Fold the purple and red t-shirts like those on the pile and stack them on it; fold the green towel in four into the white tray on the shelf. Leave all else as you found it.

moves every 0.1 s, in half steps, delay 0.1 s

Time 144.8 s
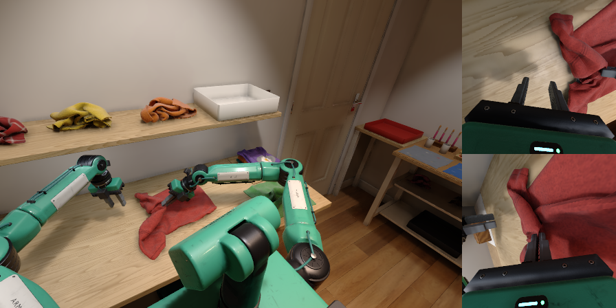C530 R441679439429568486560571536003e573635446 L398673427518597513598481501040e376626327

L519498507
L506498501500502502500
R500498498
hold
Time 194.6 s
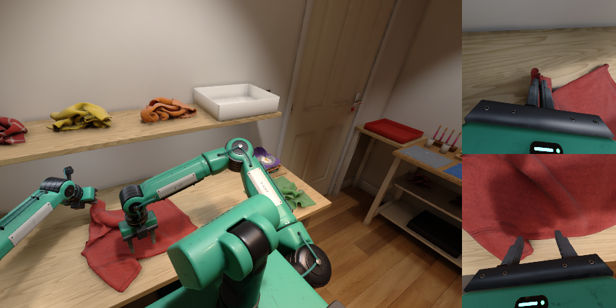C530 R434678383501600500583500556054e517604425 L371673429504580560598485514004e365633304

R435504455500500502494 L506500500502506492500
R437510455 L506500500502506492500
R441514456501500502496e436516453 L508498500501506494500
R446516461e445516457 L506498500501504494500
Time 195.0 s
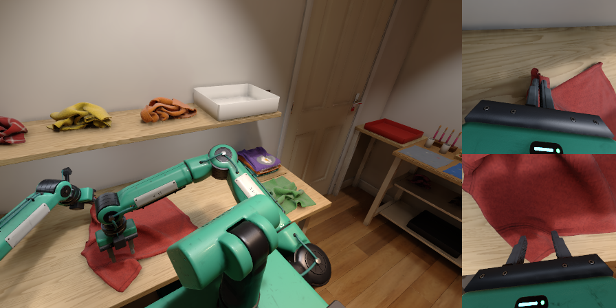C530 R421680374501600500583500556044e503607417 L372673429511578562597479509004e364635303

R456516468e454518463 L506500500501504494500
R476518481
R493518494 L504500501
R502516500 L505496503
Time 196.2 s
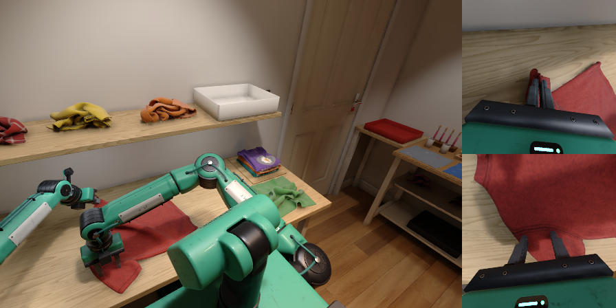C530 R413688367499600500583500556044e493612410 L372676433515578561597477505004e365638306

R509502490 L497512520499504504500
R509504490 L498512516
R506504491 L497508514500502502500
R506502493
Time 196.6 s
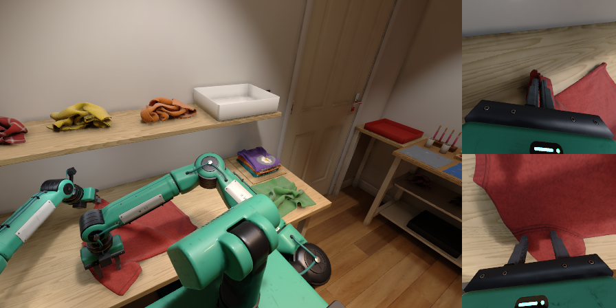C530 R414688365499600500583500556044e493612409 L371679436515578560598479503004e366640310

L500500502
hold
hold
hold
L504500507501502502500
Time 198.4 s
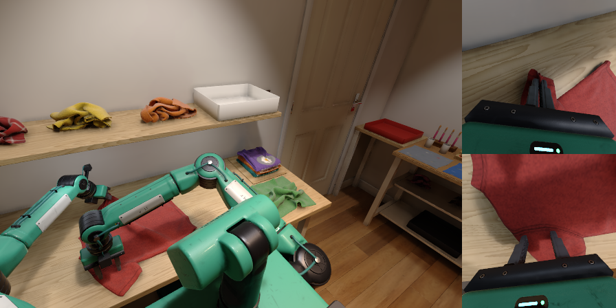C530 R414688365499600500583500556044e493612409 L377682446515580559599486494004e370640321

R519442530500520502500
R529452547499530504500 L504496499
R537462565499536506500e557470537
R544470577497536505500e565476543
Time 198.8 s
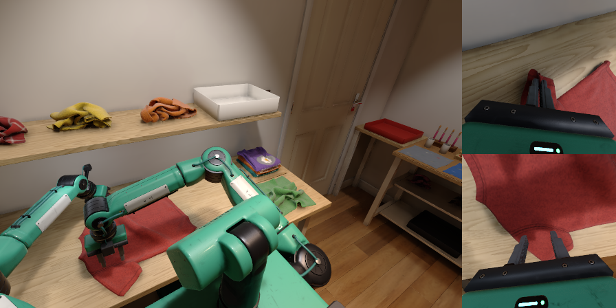C530 R417678371499600500589501545044e500606413 L377682445515580559599486494004e370640321

R547478584497534503500e569484546
R546484586499534504500
R540488587499534504500
R536492586500536506500
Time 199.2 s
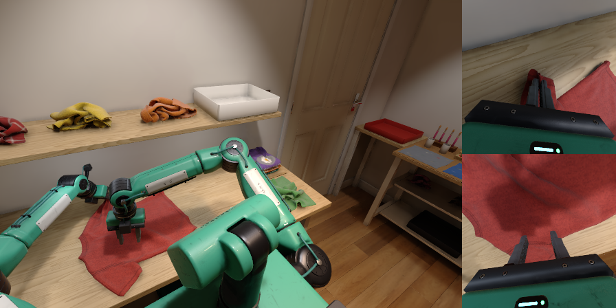C530 R426674388495600499598505521044e514601422 L377682446515580559599486494004e370640320

R528496585500536506500
R521498582502536509497
R512502582502536509500e535502517
R510502583504536509500e530500512
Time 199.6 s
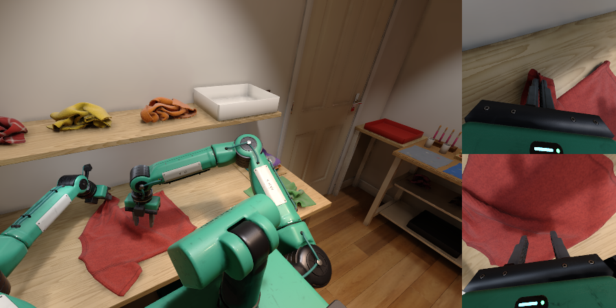C530 R432673406490599501599510495041e526601428 L377682446515580559599486494004e370640320

R507502586504536509500
R505502586504538509500
R503502587504538509500
R500504589504536509497
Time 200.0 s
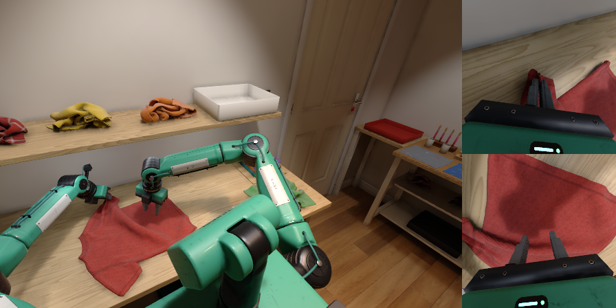C530 R433674424484599506594517469041e532602431 L377682446515580559599486494004e370640320

R502504591502534509500
R504506596502534507497e502514509
R504508598503532505500
R503508596503530503500
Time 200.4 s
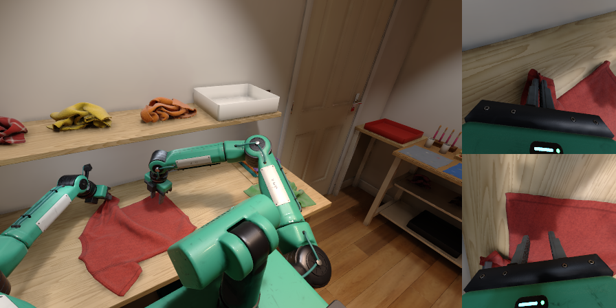C530 R433675444481598512581522446037e535604433 L377682446515580559599486494004e370640320

R501508585502526500500
R501506570502522500500
R500502539
R503500513
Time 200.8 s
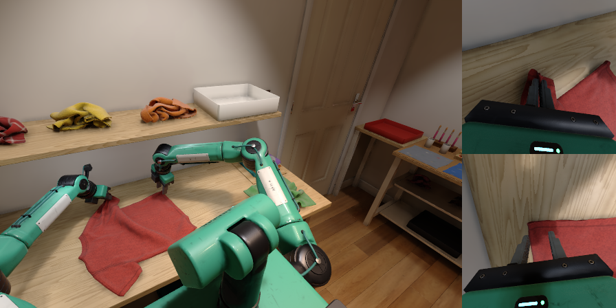C530 R433677462483597516569523432037e533608434 L377682446515580559599486494004e370640320

hold
R502498499
hold
hold
R500506494493504494497
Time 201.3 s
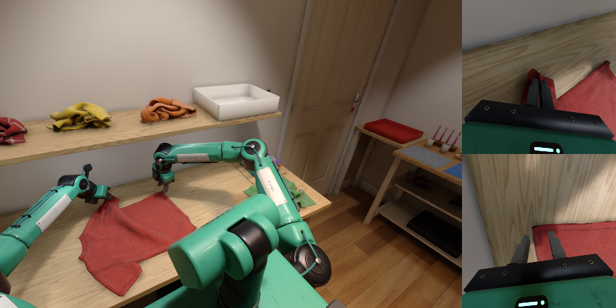C530 R433677464483597517568524431037e532609435 L377682446515580559599486494004e370640320

R496514491488506489495
R495520488485506486500
R497518489483506485500
R499516489483508485500
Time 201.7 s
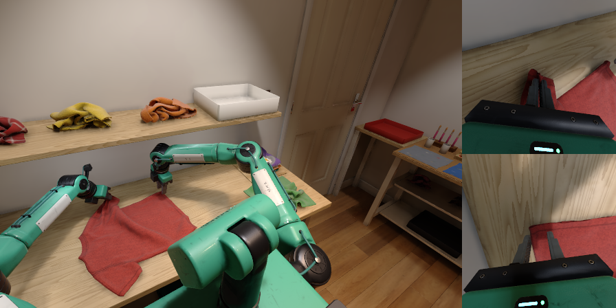C530 R432680462490599510567514427032e527612434 L377682446515580559599486494004e370640320

R496516491485506486500
R498516493
R501516496497502497497
R504516499500500500497
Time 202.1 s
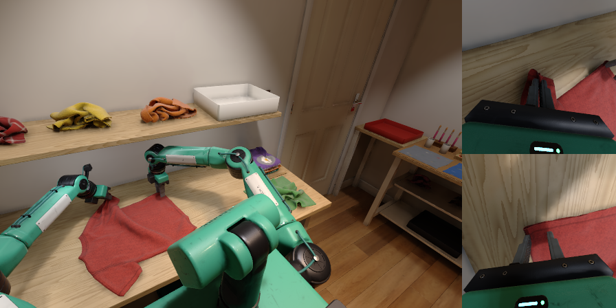C530 R431684461500600500565500424032e520617432 L377682446515580559599486494004e370640320

R502516499500500500500
R502514500
R502514500
hold
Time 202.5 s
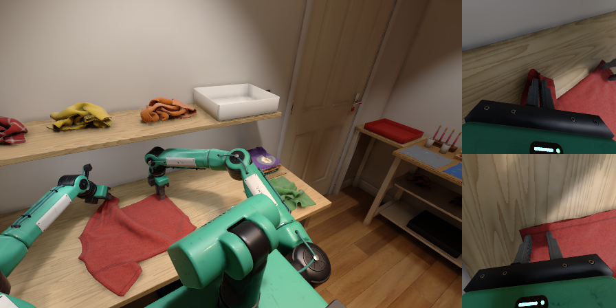C530 R431688461500600500565500424029e519619433 L377682446515580559599486494004e370640320

R502504499
hold
hold
R502504499500500500495
hold
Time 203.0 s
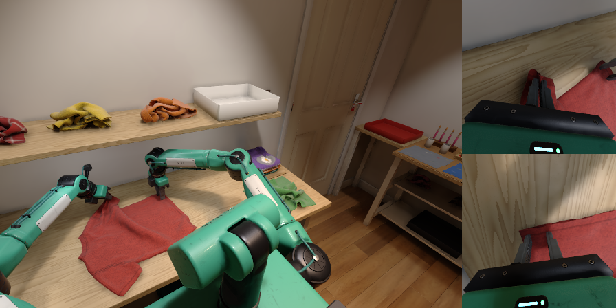C530 R431688461500600500565500424029e519619433 L377682445515580559599486494004e370640320

hold
hold
R502504499500500500496
hold
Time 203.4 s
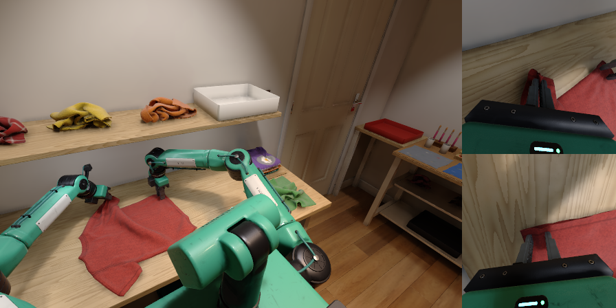C530 R431688461500600500565500424020e519619433 L377682446515580559599486494004e370640320

R504504499500500500494
hold
hold
R502504499500500500496
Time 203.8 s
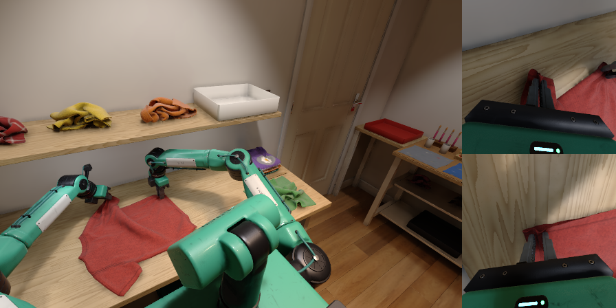C530 R431688461500600500565500424015e520619433 L377682445515580559599486494004e370640320

hold
R502504499500500500494
R502504499500500500494
hold
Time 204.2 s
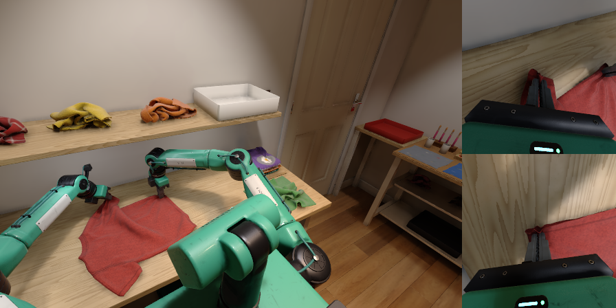C530 R431688461500600500565501424002e520619433 L377682446515580559599486494004e370640320

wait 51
R506496500503502503500 L500498498
R510488501507502506500 L501500496
R518484503511506507500e528476505 L500500494
R526486504510510509500e533472506 L500500494500498500500
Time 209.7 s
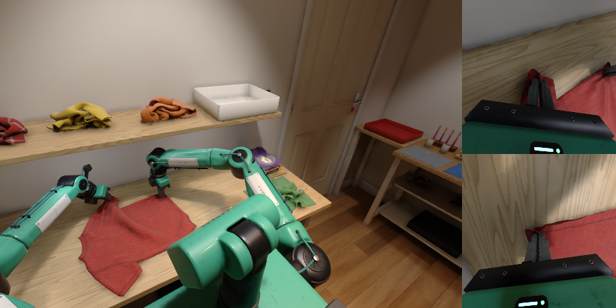C530 R432687461497600504564505423002e522617433 L377682445515580559599486494004e370640320

R532490504508510508500 L498498493500496500500
R533494506509510506500 L500500494
R532496506507510504500 L497500495500498500500
R532496506505508503500 L498500493500498500500
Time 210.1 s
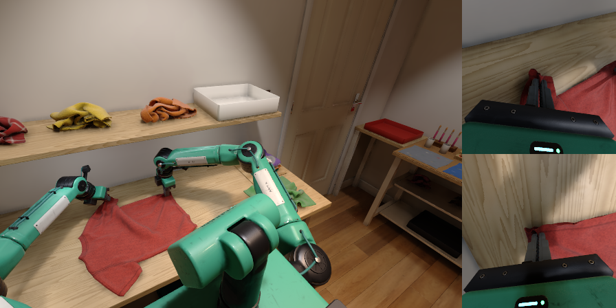C530 R438685462493599511557513419002e530611435 L376682444514580559599486496004e369640319

R530498505505508505500
R526498504505506503500 L501498496500498500500
hold
R504498499
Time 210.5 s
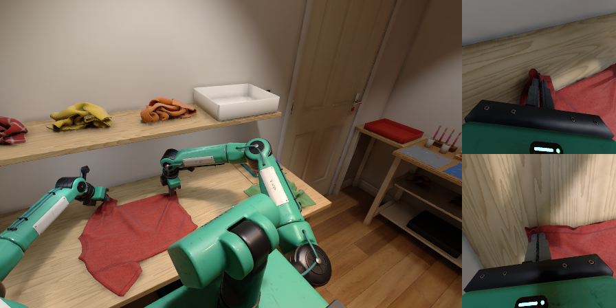C530 R443685464491598515553518417002e537608436 L376682443513580559599486497004e369640318

L500500498
R502498499
hold
hold
hold
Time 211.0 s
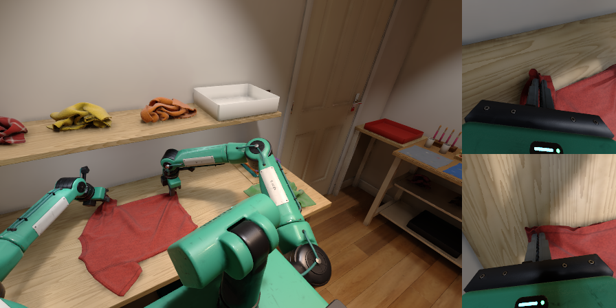C530 R443685464491598515553517417002e537608436 L376683443513580559599486497004e369640318

R503494497505500503500 L503482495502492500500
R505490495510498509500 L507464489504482501500
R510486492514498510500 L515448481508476502500
R510486492516498510500 L521442474508474502500e494456474
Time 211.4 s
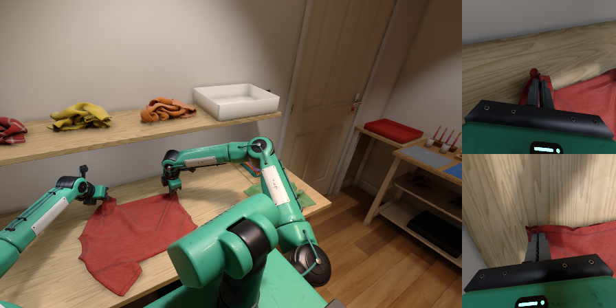C530 R444684463487597519553523418002e539607436 L376678442508578561599486505004e368638316

R508488492516496510500 L523442467508474502500
R508490494512498509500 L526442461507474504500
R508492492512498509500 L530450454507474504500
R509492490512498509500 L536460449506474501500
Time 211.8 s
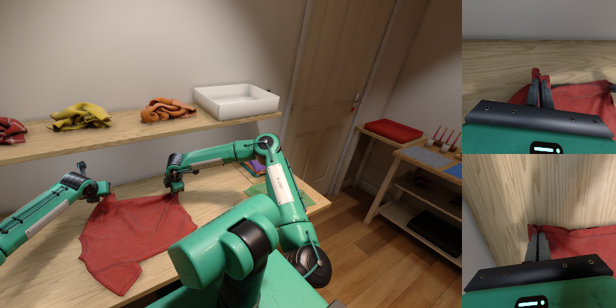C530 R445682462481594529552535422002e544603435 L381666435494574566596487523004e367629308

R512494486515498508500 L537470445506474501500
R512492486514500510500e515492498 L540478442503476503500e498476475
R510496486514500510500e517502504 L540486440503476503500e499478479
R510496486514500510500e517506506 L542494441501476502500e502484486
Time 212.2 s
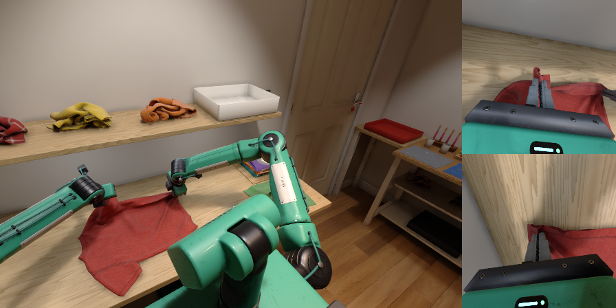C530 R447681459474589538550546427002e548599434 L389661423480571567591488540004e366623301

R510500486512500509500e515508506 L542508441500474502500e501490496
R510500486512500509500e515512508 L540518440498472501500e503492505
R509502488513500507500e512516509 L539528444497472503500e504494516
R509504488511500507500e510516509 L536536447497472505500e508496525
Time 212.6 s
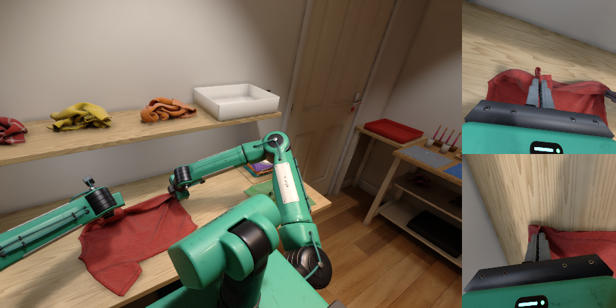C530 R449681456468583546547556432002e552600436 L397663411467571562582489557004e366620299

R509508488511500507500e509512506 L533544453496472507500
R509508490512500509500 L529550458496472507500
R506508491513500507500 L526556463498470510500
R506510491511500507500 L523556467497472512500
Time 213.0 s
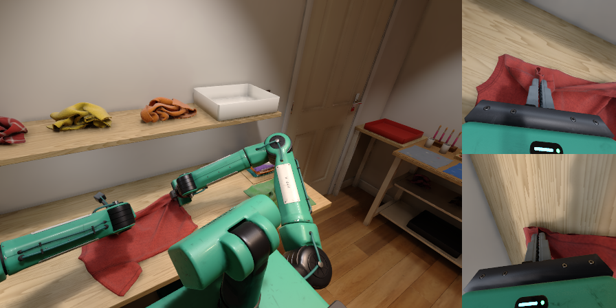C530 R451683455464577553543564437002e555602437 L404673402452570553569493572004e368620305

R504510493509500506500 L519552474495476511500
R503508495507500506500 L513544481496480509500e518512552
L507524489499488506500
L503508495500494502500
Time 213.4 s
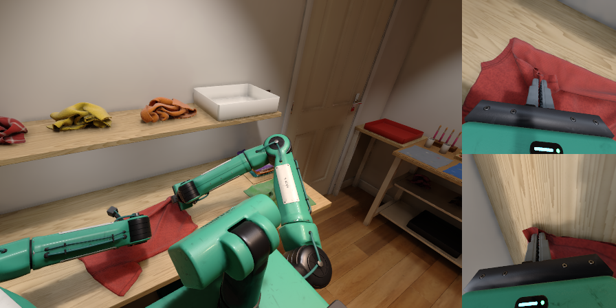C530 R451685453461572557541569440002e555604438 L407683397439567542557500583004e371623317

hold
hold
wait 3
L499498498
hold
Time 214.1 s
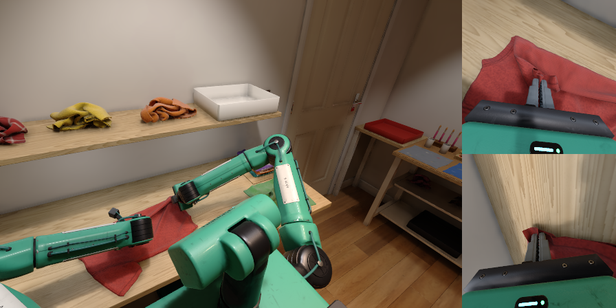C530 R451685453461572557541569440002e555604438 L407684397438567541555500583004e372623318

hold
hold
L497484505499508496500
R500496500 L490470514500516494500
R500494500498500500500 L482460520501522490500
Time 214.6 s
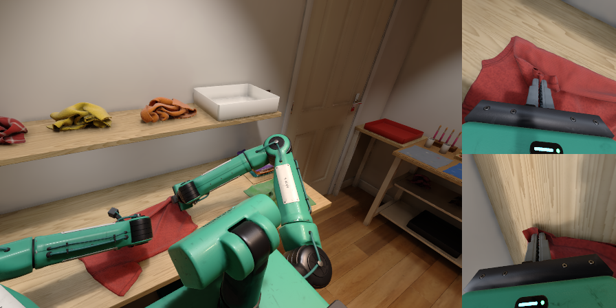C530 R451685454461572557541569440002e555604438 L407683397440568542557500582004e371623317

R500492502 L479458528501524490500
R499492504499500498500 L475458535499526489500e485492453
R497492503499500498500 L471460540499528489500e488494458
R497494505499500498500 L467462547501528490500e490500466
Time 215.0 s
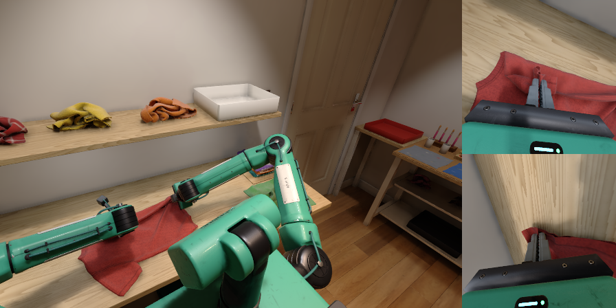C530 R451684454462573556541568440002e555604437 L402675403452572551570496571004e368621307

R497494505496500499500 L462464552500528492500e493504478
R497492505496500499500 L461472556500528492500e495508488
R496492507 L460480558500528492500e496514499
R494494507499500498500 L460490560500526494500e499516512
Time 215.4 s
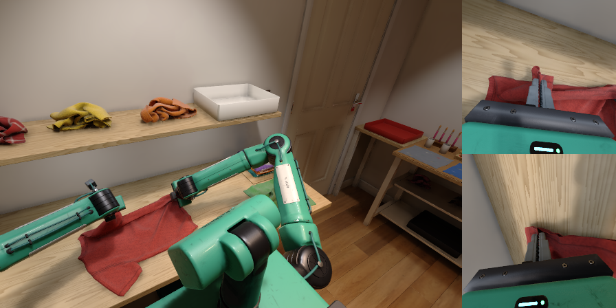C530 R450683455463575555542566438002e555603437 L394668414469575558582491556004e366621301

R496496507497500497500 L459498562499524496500e502518523
R496494507 L459506562499522496500e505518530
R496494507496500499500 L462510560499522496500e505520530
R496496507 L468512554499518496500
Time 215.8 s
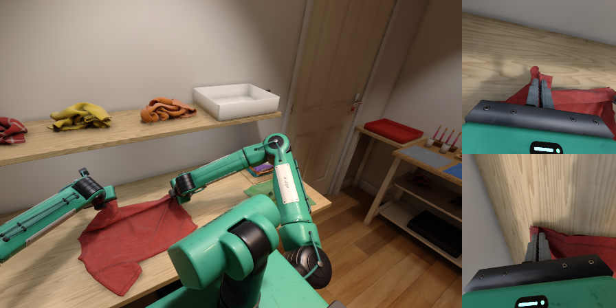C530 R449682457464576553543564437002e554603437 L385668427483577561591488541004e367624305

R497498505 L476516539500512498500
L496516509504502501500
R503498495502500500500 L514514479505494503500
R508498492 L528512455507486504500
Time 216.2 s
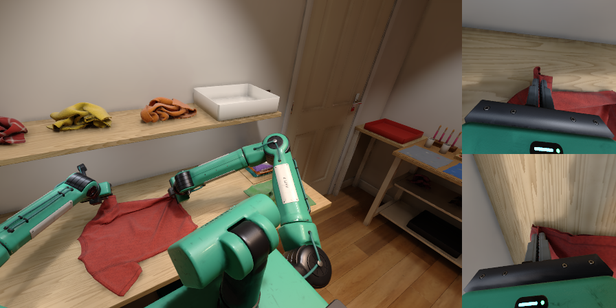C530 R447682459464577552543563436002e553603437 L380671435489577563594486533004e367628309

R508500492504500501500 L536510447507480506500
R506500493 L539506446506478508500e495490478
R506500491501500502500 L539504446506478508500e498490485
R509500490501500502500 L537504443504478509500e500490492
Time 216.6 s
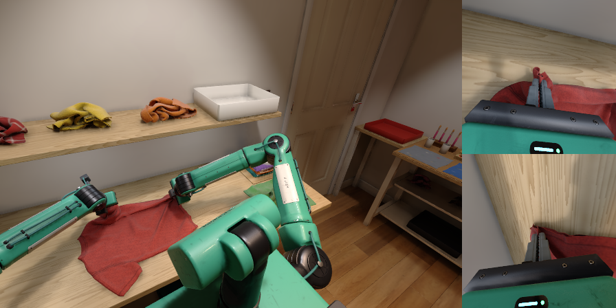C530 R449682457464576554543565437002e554603437 L387674425478573564589488543004e365627304

R509500490503500503500 L539508444502478509500
R507500489 L540508446500478508500
R507502489503500503500 L540512446500478508500
R509502490 L539514446500478508500
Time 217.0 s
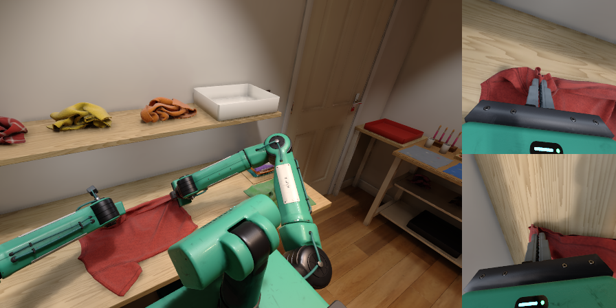C530 R450683455463575555542566438002e555603437 L395675414464570562582492557004e365626302

R509504490503500503500e498498500 L539518446500478508500e508496525
R509504488503500503500 L538522448498478508500e509496531
R507504487504500501500 L538526450499480506500e511502536
R509506490502500500500 L532526455497482505500
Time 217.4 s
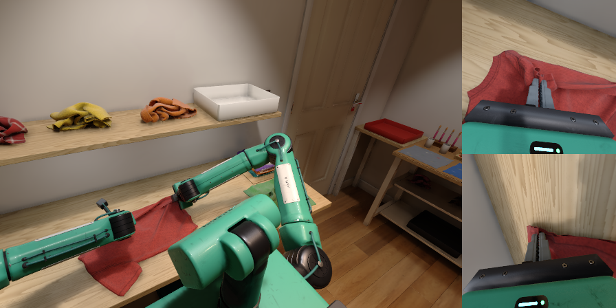C530 R451684453461573557541569440002e555603437 L403679403451567555572496569004e367625307

R506506491 L526522463495484505500
L516512479497488503500
L508504492
hold
